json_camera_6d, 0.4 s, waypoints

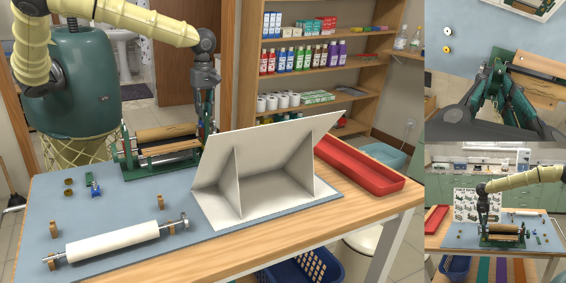R -30 -113 1055, 0 89 46, -92 18 -34, 21. Base. Camera 1439, 0 -89 -46
{"arm": {"position": [-0.030, -0.113, 1.055], "rotation": [0.387, 0.421, -0.821, -0.922, 0.177, -0.344], "gripper": 0.021}, "base": [0.000, 0.000, 0.000]}

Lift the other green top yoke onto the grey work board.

{"arm": {"position": [-0.018, -0.143, 1.044], "rotation": [0.397, 0.419, -0.817, -0.918, 0.178, -0.355], "gripper": 0.012}, "base": [0.000, 0.000, -0.001]}
